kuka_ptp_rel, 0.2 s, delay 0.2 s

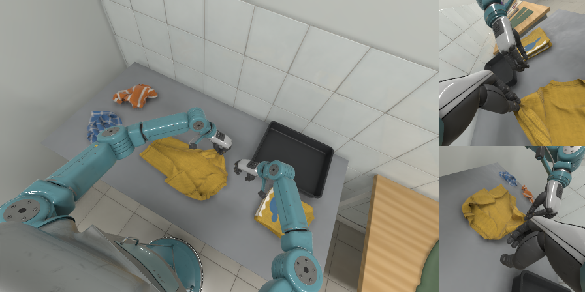R joints 84 18 -86 56 110 -59 -57, 580 -50 892, 0 0 -100, 8 100 0, 27, tips 15 26 124, 21 68 125, 4 68 125. L joints 71 23 -61 69 76 -62 -25, 604 87 908, 0 0 -100, -50 87 0, 0, tips 12 -41 125, 22 -48 125, 4 -49 125. Torso joints 301. Base. Camera 249 -99 1692, 42 23 -88, 60 -80 7

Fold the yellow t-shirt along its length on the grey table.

R: PTP_REL {A1 0.00, A2 0.19, A3 -0.07, A4 0.52, A5 -0.13, A6 0.17, A7 0.34}
R: GRIP(27.5)
